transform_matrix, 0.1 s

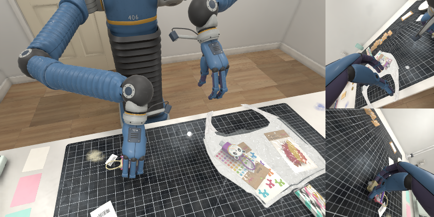R 938 -111 773, -8 -19 -98, 98 -17 -5, 35, tips 14 13 144, 23 63 143, 6 62 143, -10 70 137. L 810 163 917, 0 0 -100, -99 -17 0, 60, tips 15 -3 143, 23 -78 142, 7 -79 142, -9 -32 70. Camera 1247 -87 1290, -70 16 -69, 23 97 -1
right matrix: 0.153 0.985 -0.082 0.938 0.968 -0.166 -0.190 -0.111 -0.200 -0.051 -0.978 0.773; gripper: 0.035; thumb: 0.014 0.013 0.144; index: 0.023 0.063 0.143; middle: 0.006 0.062 0.143; ring: -0.010 0.070 0.137
left matrix: 0.172 -0.985 0.003 0.810 -0.985 -0.172 0.004 0.163 -0.003 -0.003 -1.000 0.917; gripper: 0.060; thumb: 0.015 -0.003 0.143; index: 0.023 -0.078 0.142; middle: 0.007 -0.079 0.142; ring: -0.009 -0.032 0.070

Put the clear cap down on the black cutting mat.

right matrix: 0.153 0.985 -0.081 0.938 0.968 -0.166 -0.188 -0.110 -0.199 -0.050 -0.979 0.772; gripper: 0.044; thumb: 0.014 0.007 0.143; index: 0.023 0.071 0.142; middle: 0.006 0.070 0.142; ring: -0.010 0.076 0.137
left matrix: 0.172 -0.985 0.002 0.810 -0.985 -0.172 0.004 0.163 -0.003 -0.003 -1.000 0.917; gripper: 0.061
